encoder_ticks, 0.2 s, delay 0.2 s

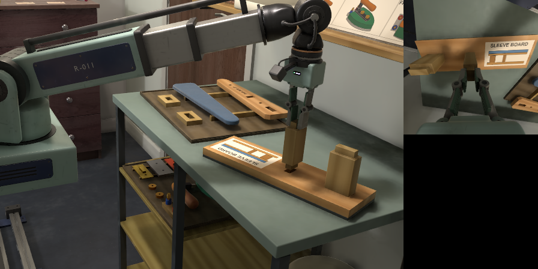R joints 33 106 86 113 0 -106 -51, 585 -341 150, 0 1 -100, -31 95 1, 15. Torso joints 510. Base. Camera -73 -1108 506, 44 81 -38, 89 -46 5
2419,3250,86,113,2051,844,1470,15,510,0,0,2048

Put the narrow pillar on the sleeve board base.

2417,3233,84,110,2051,860,1472,7,510,0,0,2048
